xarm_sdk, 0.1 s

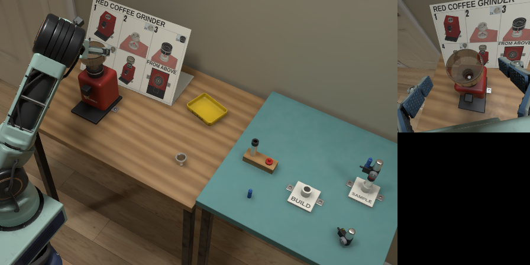R 601 201 1074, 71 25 -66, 33 -94 1, 132. Base. Camera -372 -720 2177, 58 29 -76, 49 -87 4
arm.set_servo_cartesian([600.8, 201.5, 1074.2, 179.5, -48.7, 19.7])
arm.set_gripper_position(813)
base.move(0.0, 0.0, 0.0)

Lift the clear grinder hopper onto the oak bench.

arm.set_servo_cartesian([622.7, 207.2, 1045.2, 179.5, -48.7, 19.8])
arm.set_gripper_position(658)
base.move(0.0, -0.2, 0.0)
